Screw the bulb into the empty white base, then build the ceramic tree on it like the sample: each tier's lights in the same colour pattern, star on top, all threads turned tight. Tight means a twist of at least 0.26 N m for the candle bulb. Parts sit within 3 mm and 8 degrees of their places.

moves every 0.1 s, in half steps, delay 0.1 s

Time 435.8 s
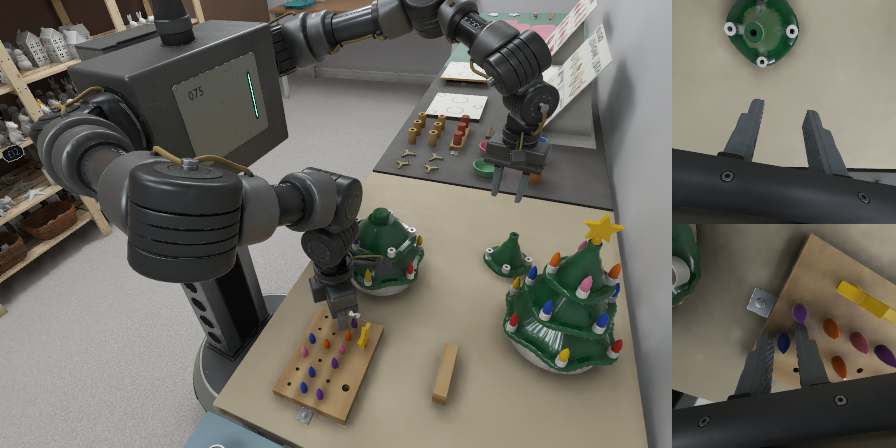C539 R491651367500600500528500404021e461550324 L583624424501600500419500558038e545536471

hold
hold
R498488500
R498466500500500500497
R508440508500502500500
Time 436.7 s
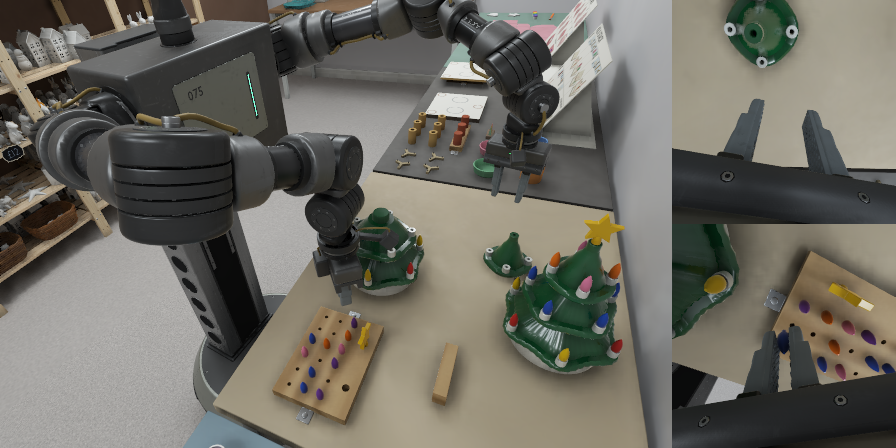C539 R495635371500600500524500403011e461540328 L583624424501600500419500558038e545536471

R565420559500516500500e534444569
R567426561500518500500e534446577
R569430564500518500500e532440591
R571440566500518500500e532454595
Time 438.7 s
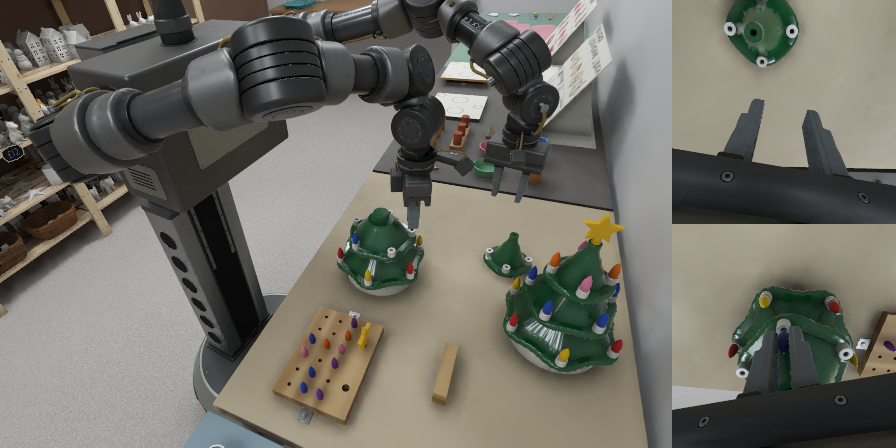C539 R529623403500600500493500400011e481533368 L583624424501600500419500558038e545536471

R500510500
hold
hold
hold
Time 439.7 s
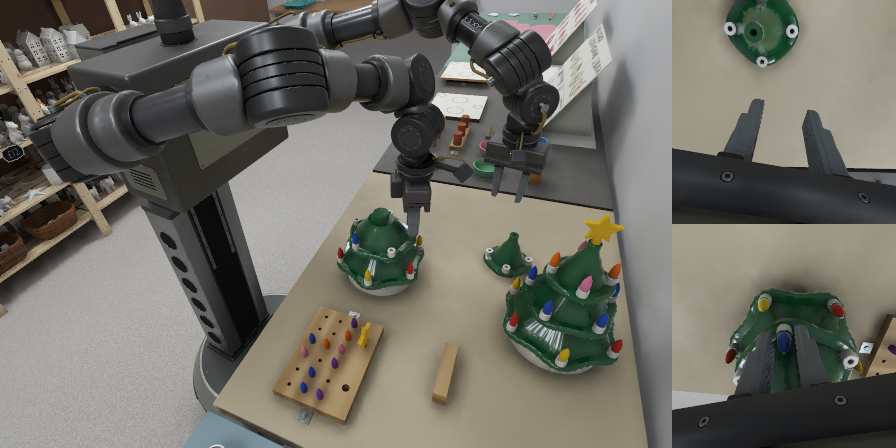C539 R529625403501600500493500400021e482534368 L583624424501600500419500558038e545536471

R492442494
R482418482500496500500
R461424465500492500500
R439452445500486500500
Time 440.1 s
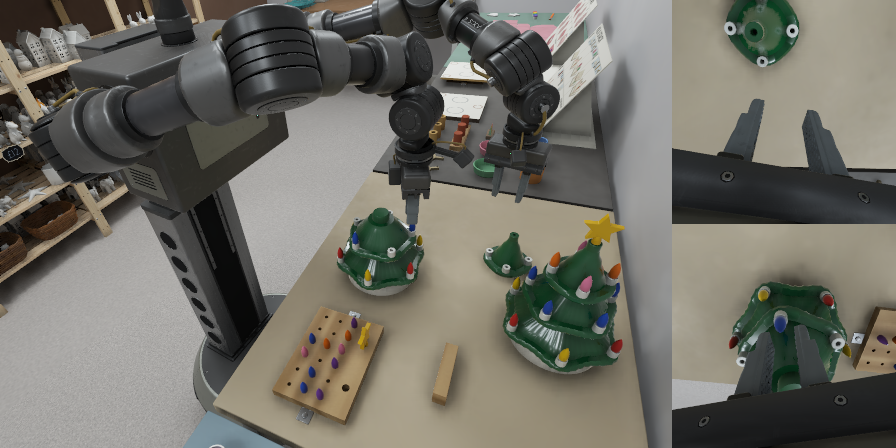C539 R528614401501600500494500400021e479527366 L583624424501600500419500558038e545536471

R422488430500482502500
R418516426500482502500e452490407
R420536428500484502500
R422546432500484502500
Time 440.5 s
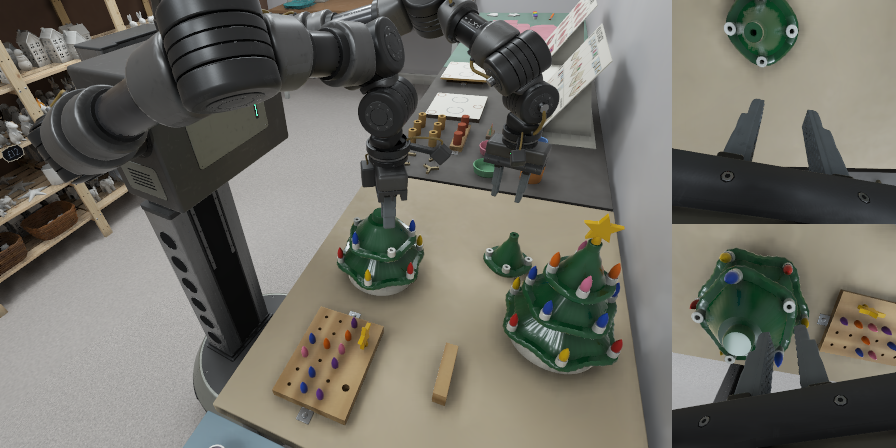C539 R514610389501600500505500400021e469521349 L583624424501600500419500558038e545535471

R425554436500482502500
R427560436500484500500
R429564438500484500500
R431566438500486500500
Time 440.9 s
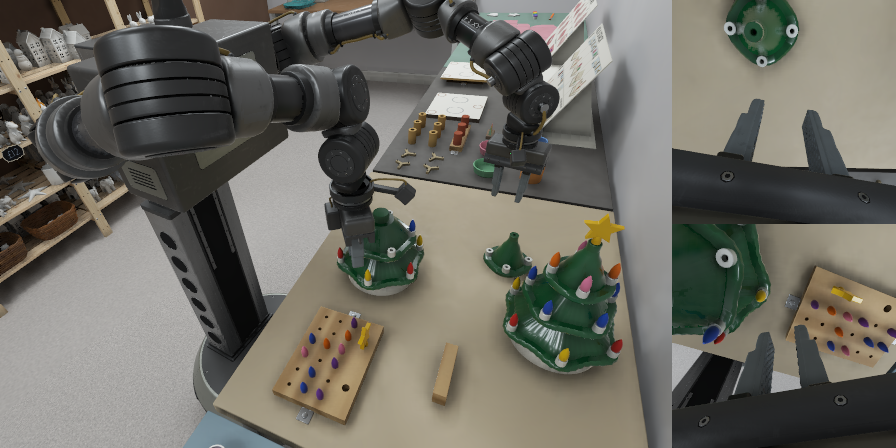C539 R498620375500600500517500401021e461526333 L583624424501600500419500558038e545535471

R433570441500486502500e461542443
R435574443500486502500
R443578451500486500500
R453578459500490500500
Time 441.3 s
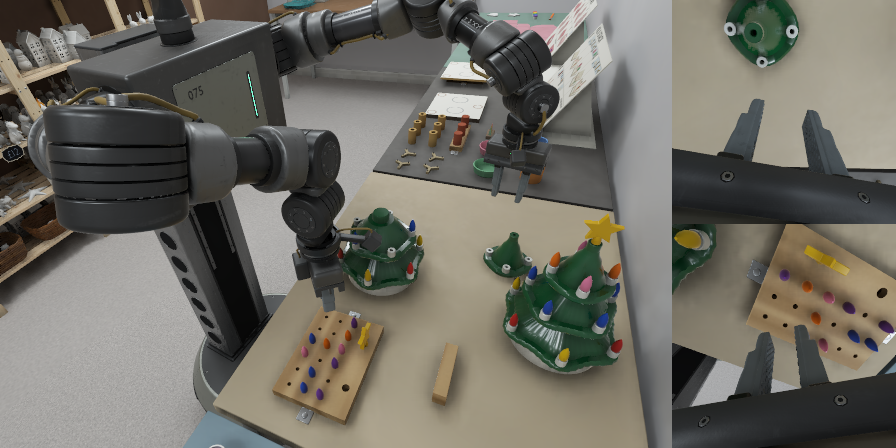C539 R485635363500600500527500404021e452535320 L583624424501600500419500558038e545536471

R469570473500494500500
R486556486
R498534498
R502514502
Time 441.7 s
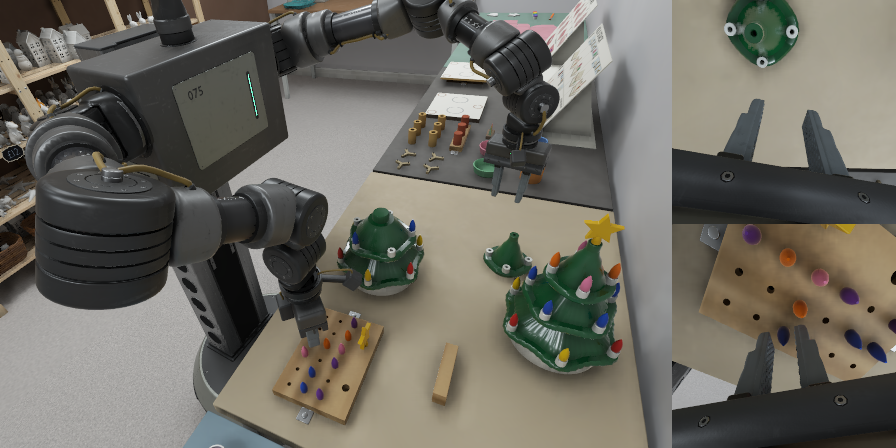C539 R478649356500600500532500405021e448547314 L583624424501600500419500558038e545535471

hold
hold
hold
R500498500500500500488
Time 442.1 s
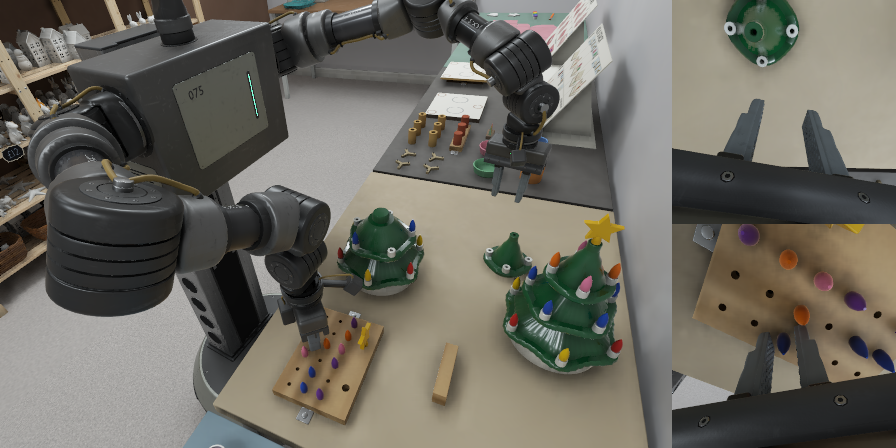C539 R478651357500600500532500405021e449548314 L583624424501600500419500558038e545535471

hold
hold
hold
R498490500
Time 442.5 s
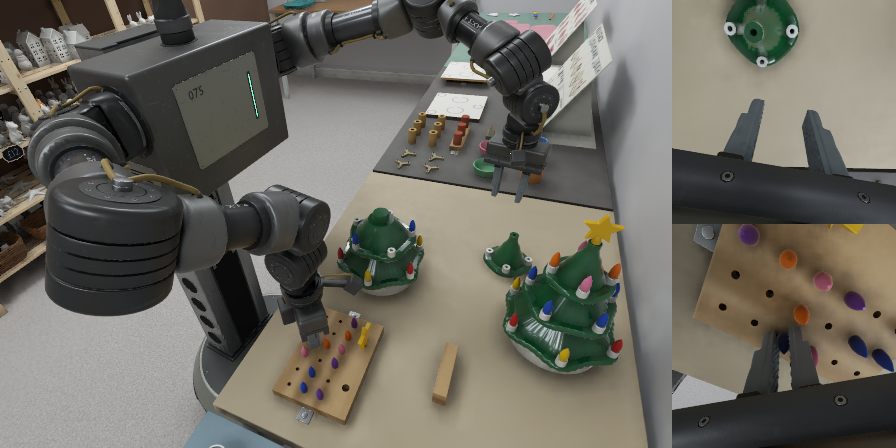C539 R478651357500600500532500405011e449548314 L583624424501600500419500558038e545536471

R500472500500500500497
R504450512500506500500e500456508
R511428530500514500500e510440522
R519418548500524500500e523438538
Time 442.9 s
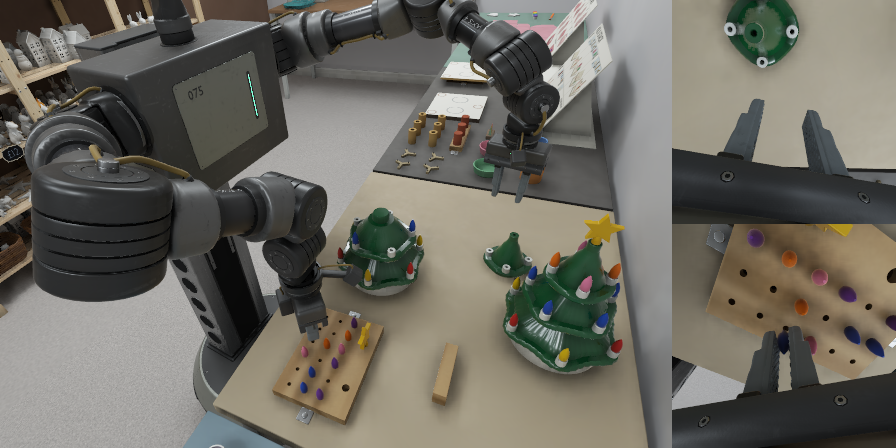C539 R478644358500600500529500404011e448544315 L583624424501600500419500558038e545535471

R525422561500532500500e531440547
R532428573500538502500
R534436579500540502500
R534440583500542500500
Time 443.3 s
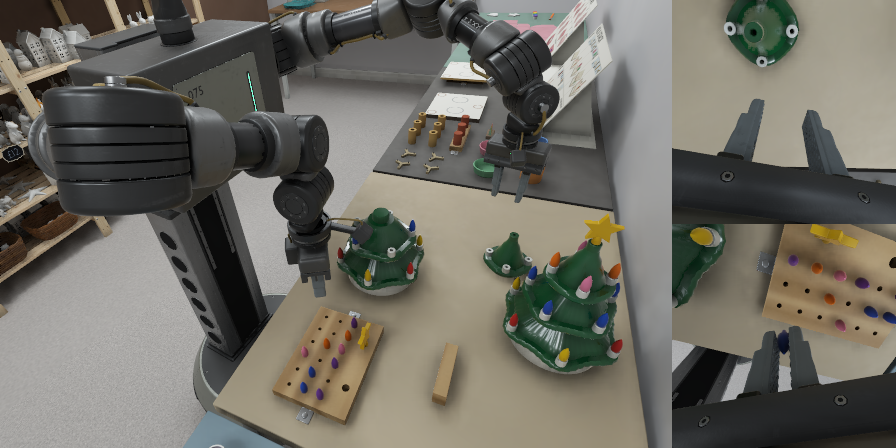C539 R484628371500600500507500400011e454531323 L583624424501600500419500558038e545536471

R536446587500544500500
R536452587500544500500
R538456589500546500500
R538464591500548500500
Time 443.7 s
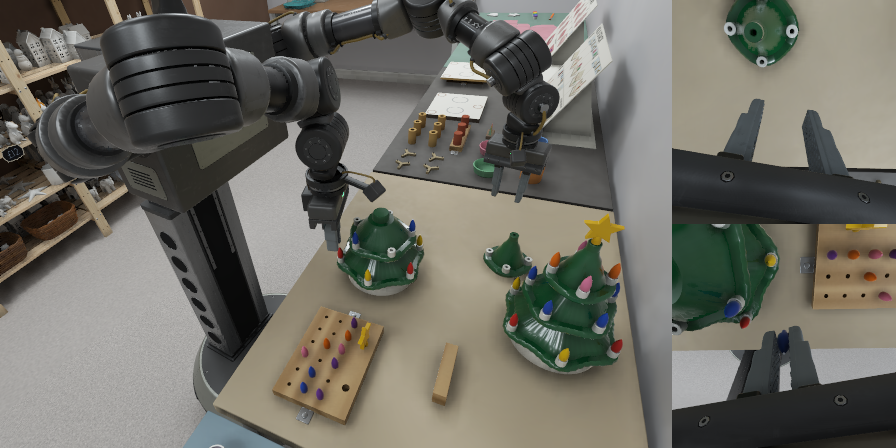C539 R492616391500600500472500404011e465523341 L583624424501600500419500558038e545535471

R540472595500550500500e542484585
R538488591500546500500e540494583
R534506581500542500500
R523522560500530500500
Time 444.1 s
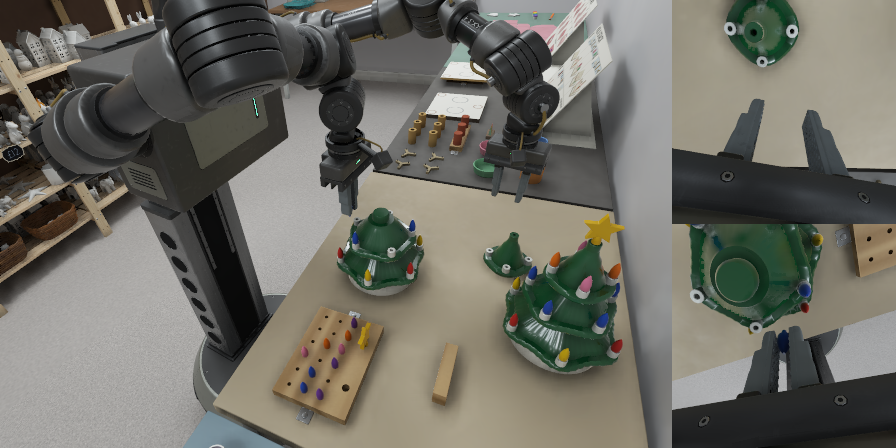C539 R499613408500600500445500416011e472521355 L583624424501600500419500558038e545535471

R513530532500518498500
R504526510
hold
R500502500502500500500
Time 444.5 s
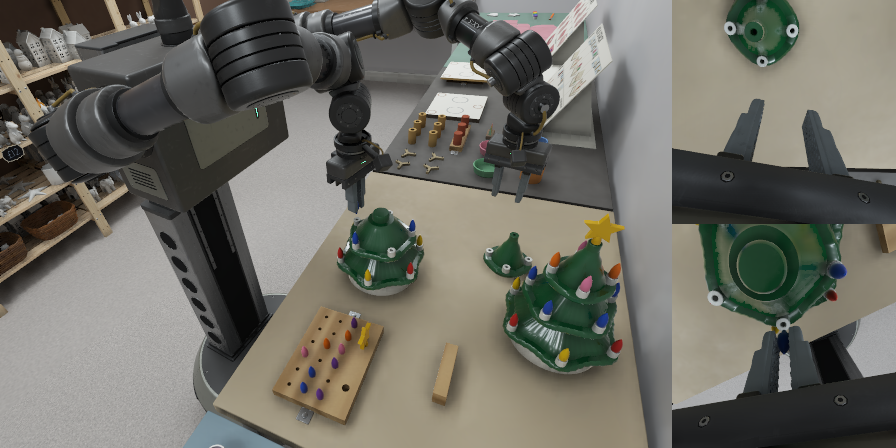C539 R501618414500600500436500423011e477525363 L583624424501600500419500558038e545535471

hold
hold
R500510500
R500522502
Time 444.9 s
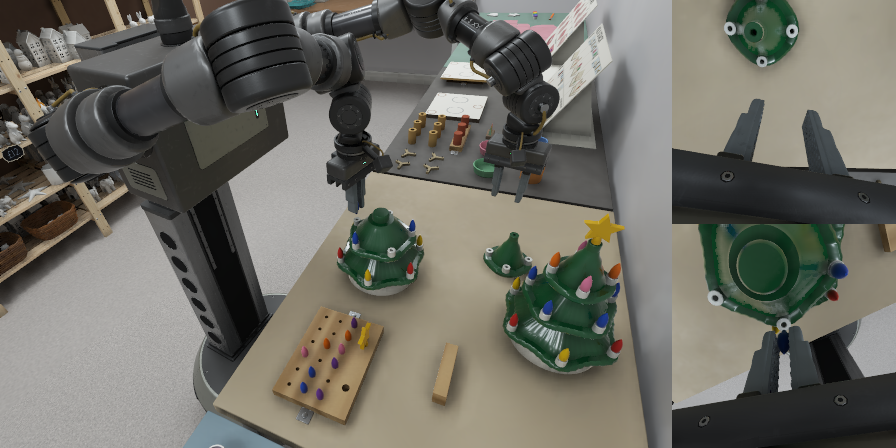C539 R502618414500600500436500423011e477526362 L583624424501600500419500558038e545535471

R500528502
R500526502
R500520500
R500514500
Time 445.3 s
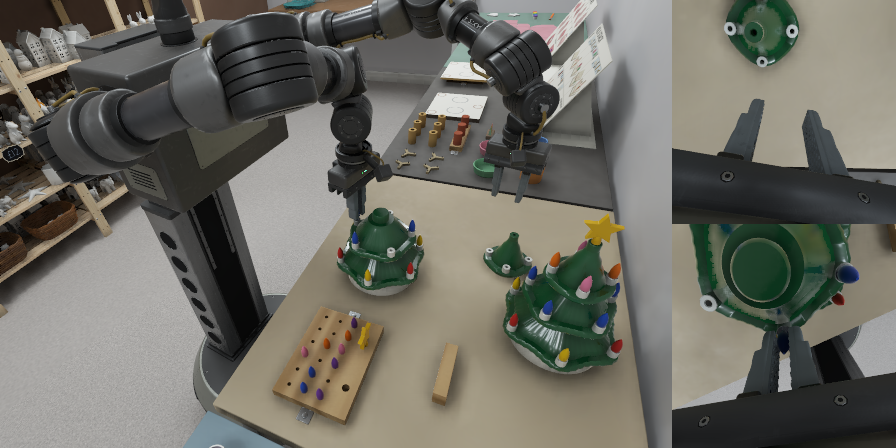C539 R502623414500600500436500423011e478529362 L583624424501600500419500558038e545535471

R498508500
hold
hold
hold
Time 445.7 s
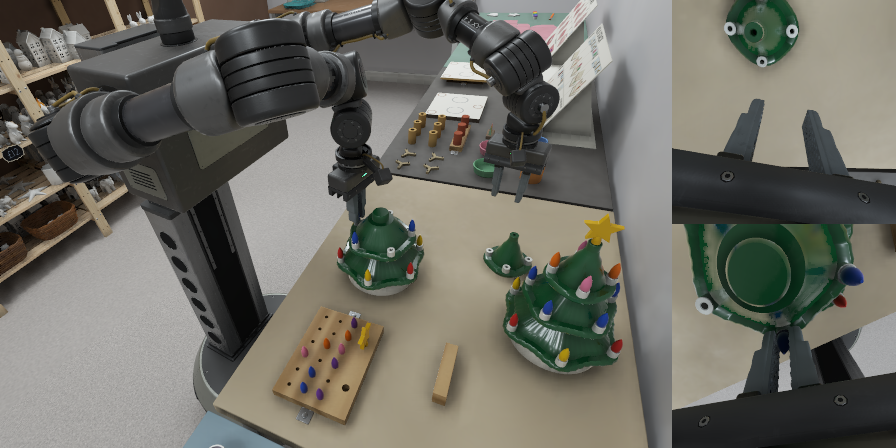C539 R502625414500600500436500423011e479531363 L583624424501600500419500558038e545535471

hold
R500500500500500500510
hold
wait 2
R500488500
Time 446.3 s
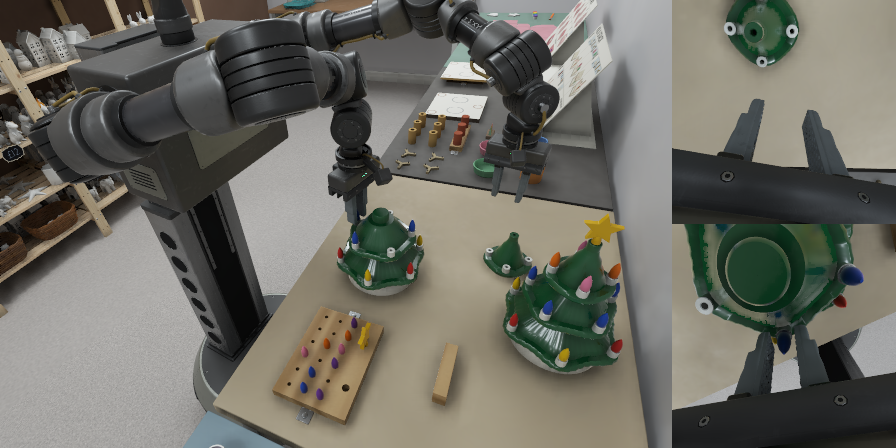C539 R502625414500600500436500423021e479531363 L583624424501600500419500558038e545536471

R500468498
R494444484500502500500
R487426460500506500500
R478434430500512500500
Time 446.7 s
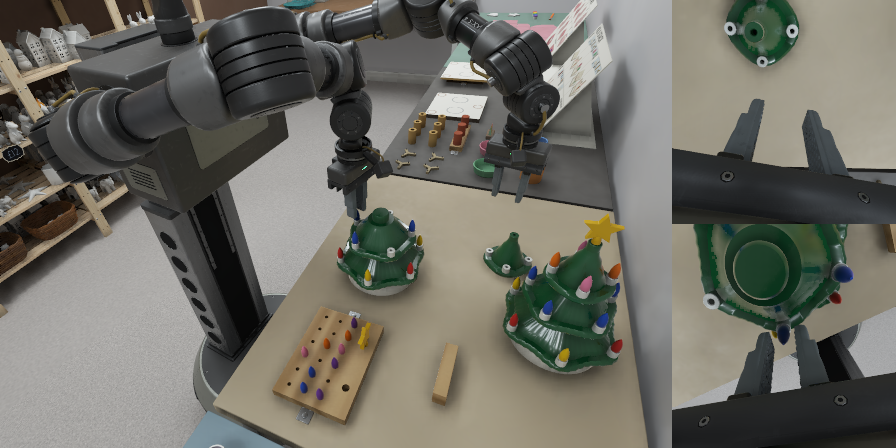C539 R501619413500600500436500423021e477527361 L583624424501600500419500558038e545535471

R470462405500516500500e446468417
R464492389500520500500e444490405
R464514387500520502500e446508405
R466530389500520502500e446522409
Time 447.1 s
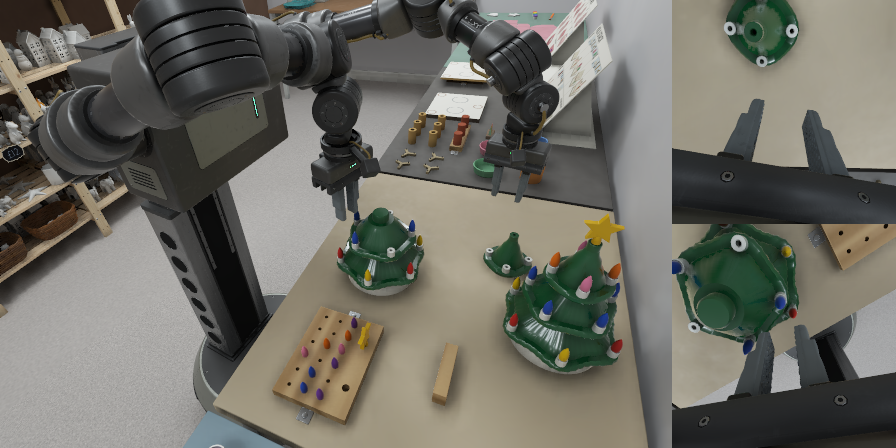C539 R496610396501600500428501431021e467520345 L583624424501600500419500558038e545535471

R468538393500518500500
R466544393498518500500
R466548395498518500500
R468554401500518500500
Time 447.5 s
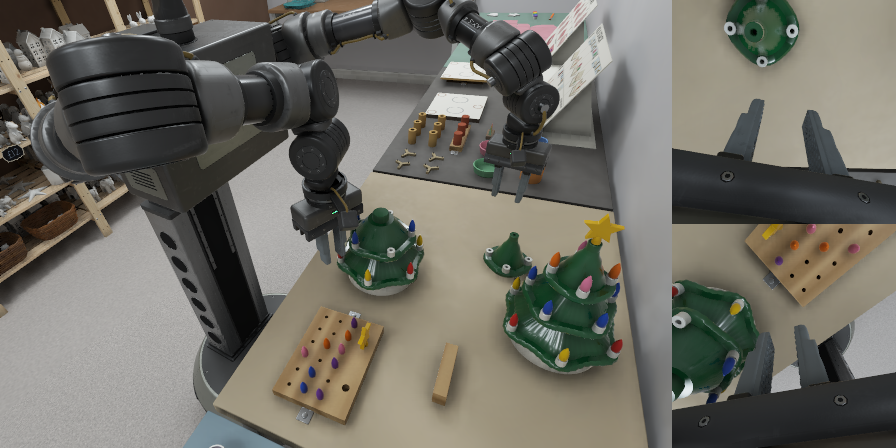C539 R489617373500600500419501441021e455526327 L583624424501600500419500558038e545536471

R470560403500518500500
R470566407500516500500e447546447
R472574411500516500500e449552451
R476580423498514500500e459560459
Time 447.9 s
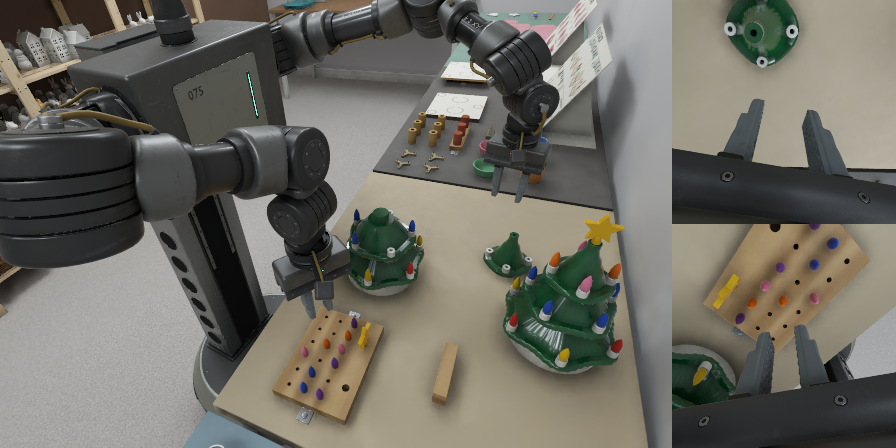C539 R483629353500600501413500451021e443536313 L583624424501600500419500558038e545536471

R481586440498510500500e473562471
R487580462500506500500e488554484
R496560484
R500536496
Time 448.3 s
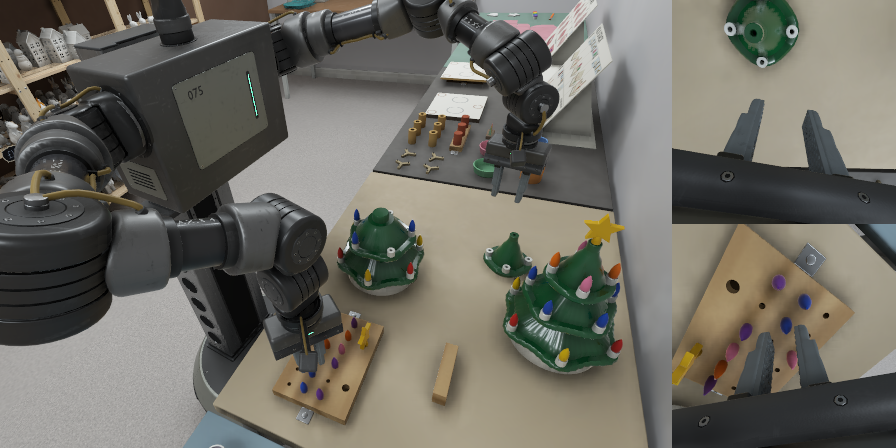C539 R479646340500600501409500458021e437548307 L583624424501600500419500558038e545535471

R502514502
hold
hold
hold
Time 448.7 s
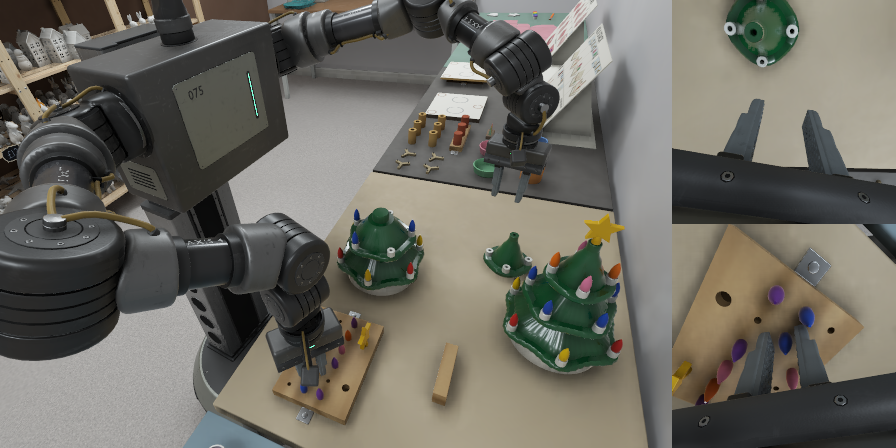C539 R479651340500600501409500459021e438551307 L583624424501600500419500558038e545535471

R500500500498500500488
hold
R498500500500500500500
hold
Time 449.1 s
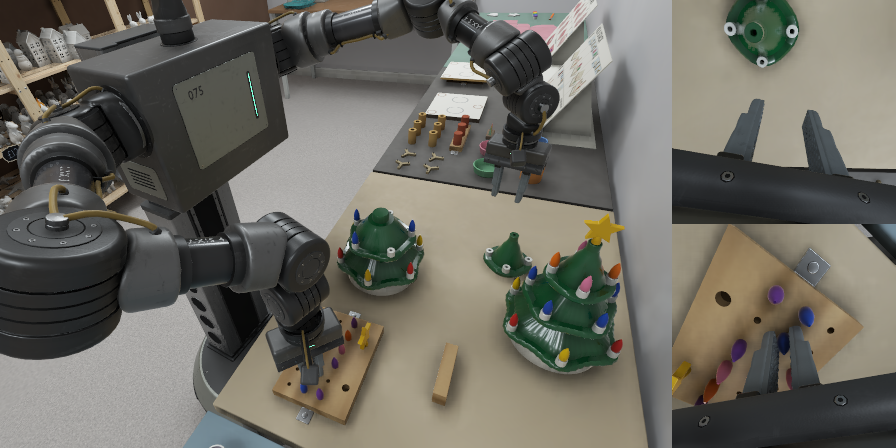C539 R479651340500600500409500458011e438551307 L583624424501600500419500558038e545535471

R500488500
R500470502500500500497
R510450514500502500500
R527436535500504500500
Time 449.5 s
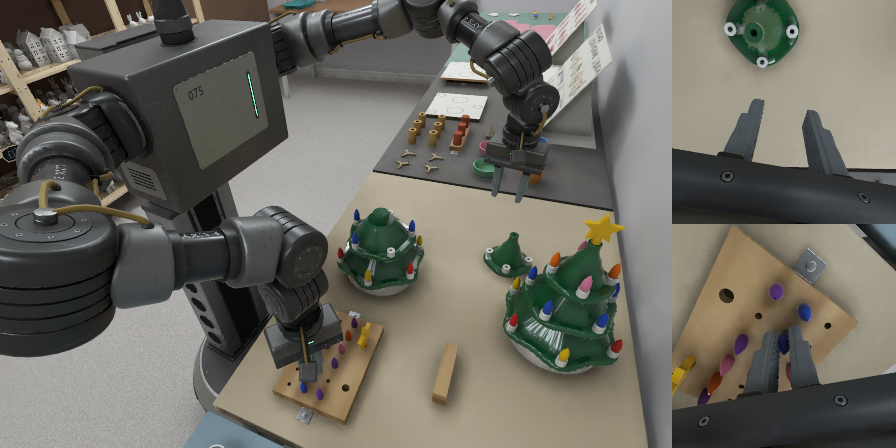C539 R479647340500600500409500459011e437549307 L583624424501600500419500558038e545535471

R545432557500506500500
R558438571500506500500
R562446577500508500500e571458562
R564450581500508500500e571462566
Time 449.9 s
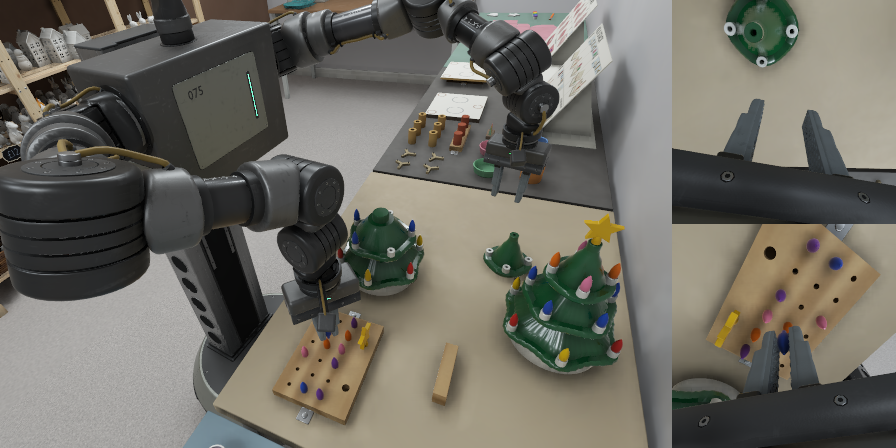C539 R488634352500600500407500462011e445541313 L583624424501600500419500558038e545535471

R564452581500508500500e568468569
R564456581500508500500e564474571
R564458581500510500500e560472577
R564460583500510500500e556460587
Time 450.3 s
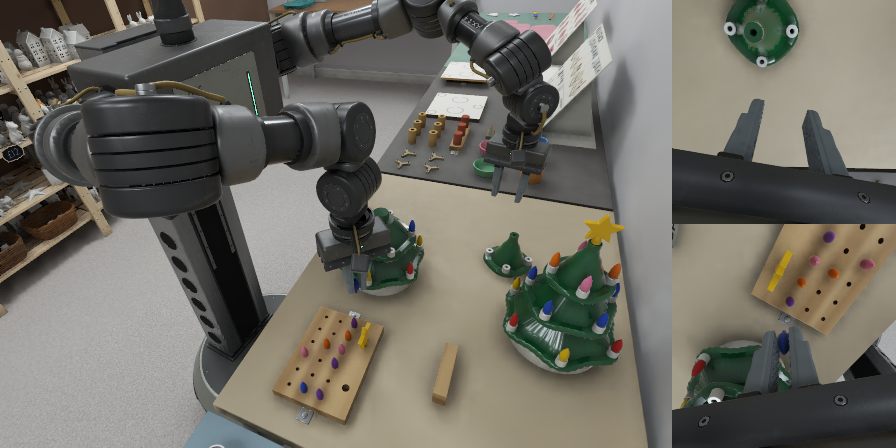C539 R501625368500600500405500468011e459534327 L583624424501600500419500558038e545535471

R564464581500508500500e550462589
R560470575500508500500e544476581
R549482563500506498500
R535496541500504498500
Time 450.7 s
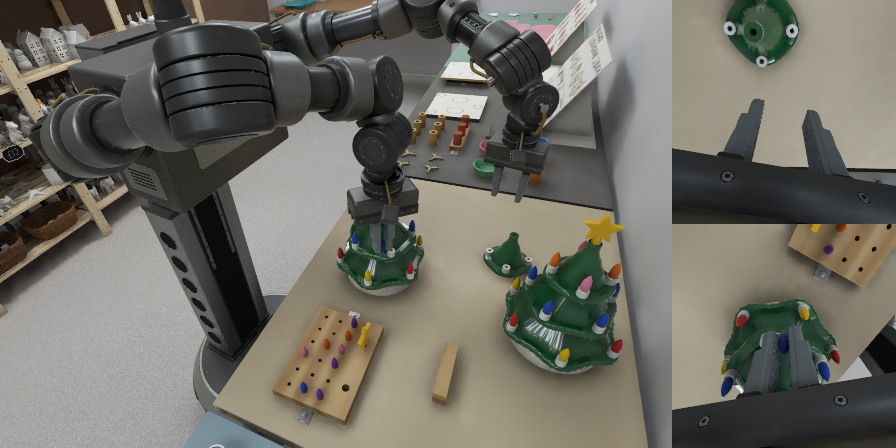C539 R514618384500600500403500474011e470528344 L583624424501600500419500558038e545536471

R518504522
R508504508500502500500
hold
hold
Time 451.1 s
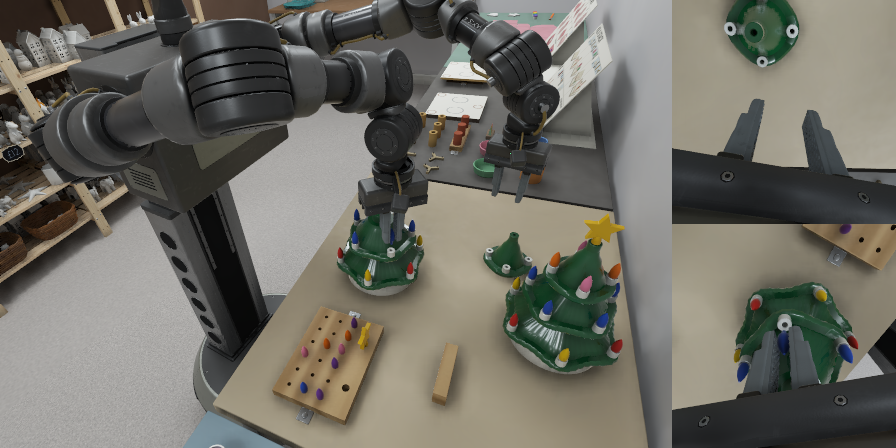C539 R518618389500600500403500476011e473528351 L583624424501600500419500558038e545536471

hold
R498508500
R498518500
R498526500
R498526500
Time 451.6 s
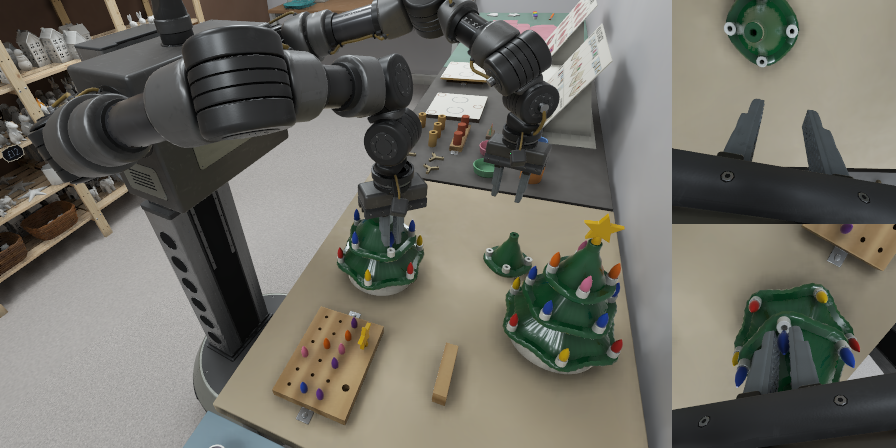C539 R517621389500600499403500476011e474530351 L583624424501600500419500558038e545536471

R498520500
R500514500
hold
hold
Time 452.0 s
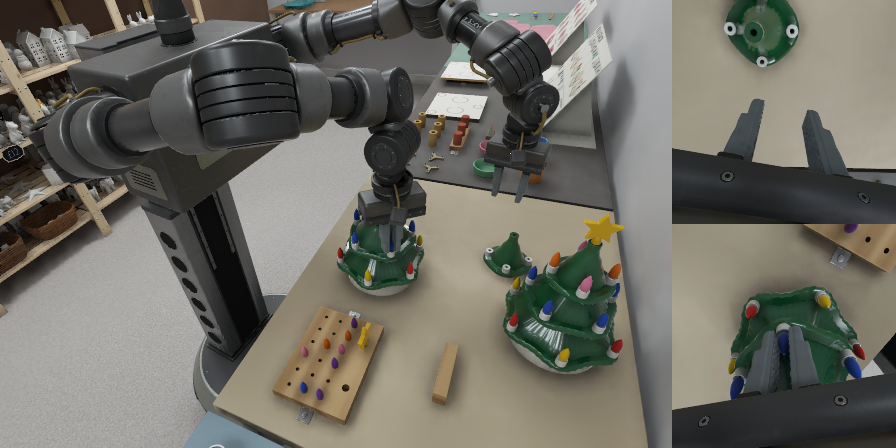C539 R517625389500600500403500476011e475532350 L583624424501600500419500558038e545536471

hold
R500500500500500500510
hold
hold
hold
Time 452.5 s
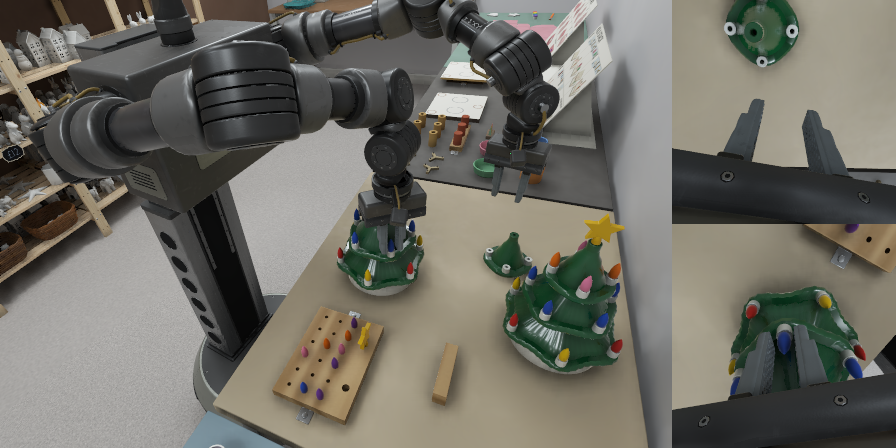C539 R517625389500600500403500476021e475533350 L583624424501600500419500558038e545536471

R498490500
R498470500
R492446490
R479428474500498500500
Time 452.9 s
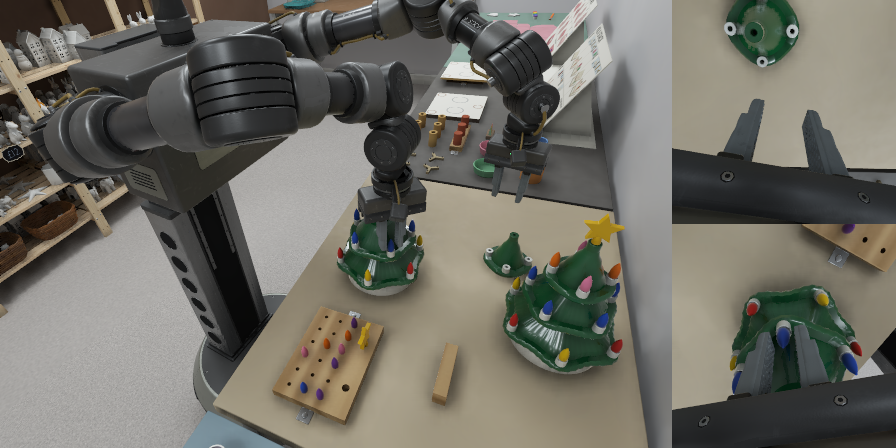C539 R517621389500600500403500476021e474531350 L583624424501600500419500558038e545536471

R461436449
R446464429500496500500e442466431
R436498415502496500500e438488419
R436520411502496500500e438504419
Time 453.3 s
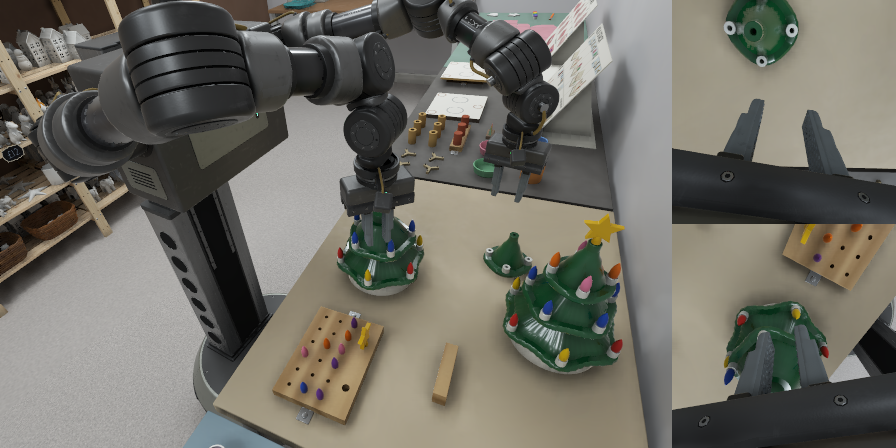C539 R507611375501600500404500473021e462522337 L583624424501600500419500558038e545535471

R436534415500496502500
R438540417500496502500
R438546421500496500500
R438552419500496500500
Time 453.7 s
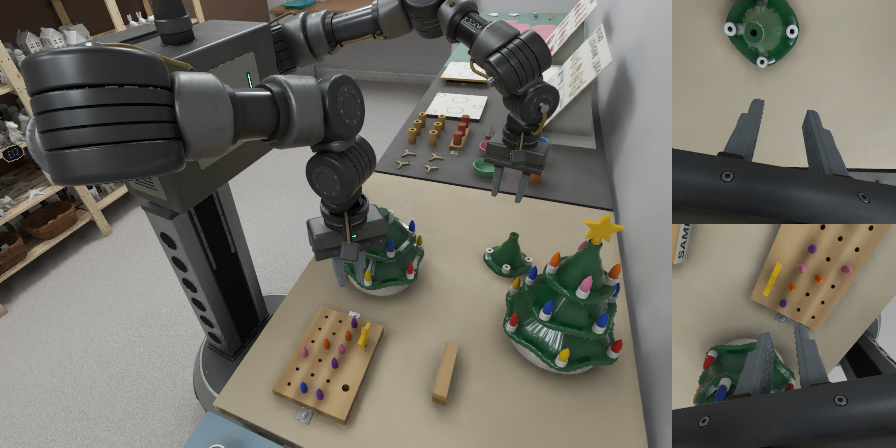C539 R496618360500600500404500471021e453525325 L583624424501600500419500558038e545536471

R440556421500496500500
R444558425500496500500
R446564429e445538453
R448568431498496500500
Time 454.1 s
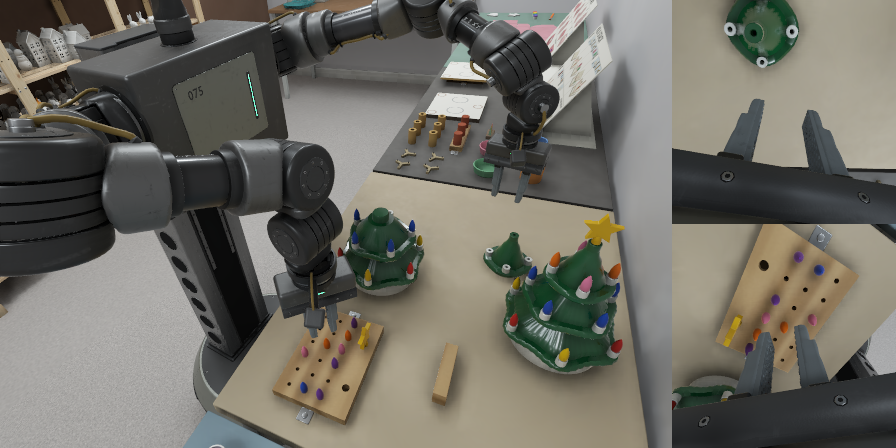C539 R483631342500600501405501468021e438536310 L583624424501600500419500558038e545535471

R455574443
R469580459500498500500
R483572476
R494556490
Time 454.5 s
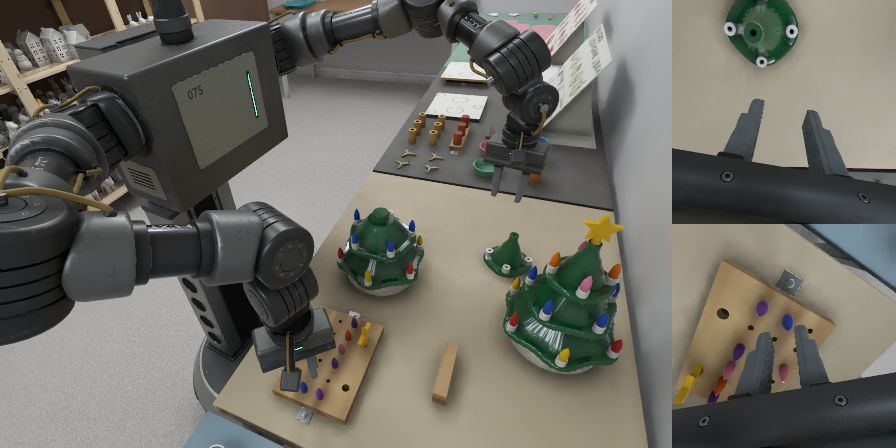C539 R476645334500600501406500467021e432544305 L583624424501600500419500558038e545535471

R500532500
R500514502
hold
hold
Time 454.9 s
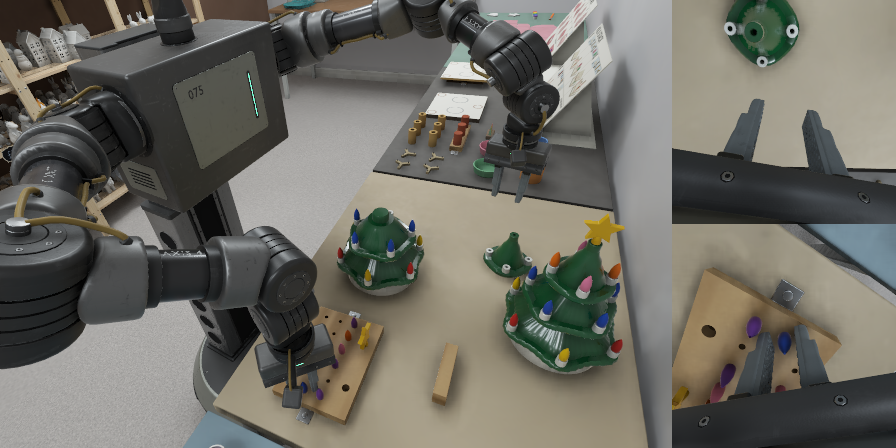C539 R476651333500600500406500467021e432549304 L583624424501600500419500558038e545535471

hold
R500498500500500500488
hold
hold
R500500502
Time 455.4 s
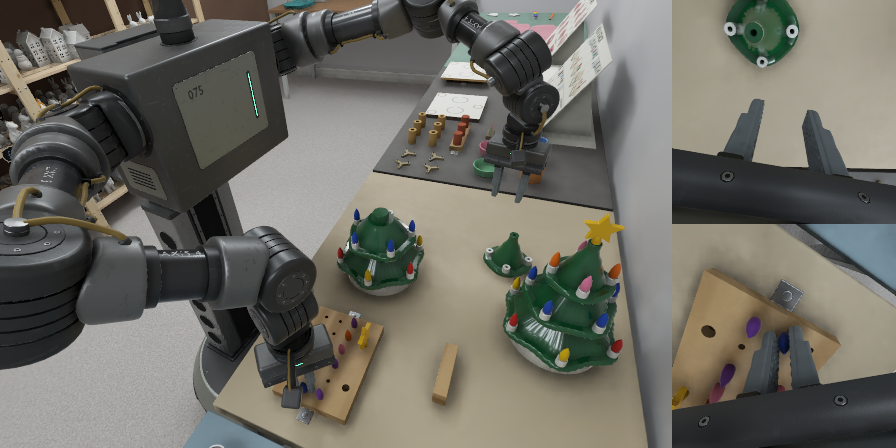C539 R476651333500600500406500467011e432549304 L583624424501600500419500558038e545535471

R500490500
R500470500500500500497
R508446514500504500500e500460506
R521430540500510500500e522450520
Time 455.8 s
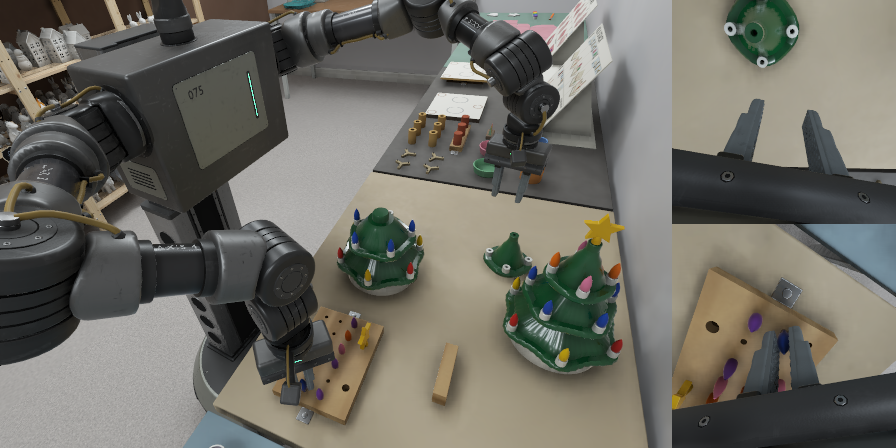C539 R476647333500600500406500467011e432548304 L583624424501600500419500558038e545535471

R531426563500514500500e543448533
R540430579500518500500e555450543
R542436583500520502500
R544436587500520502500
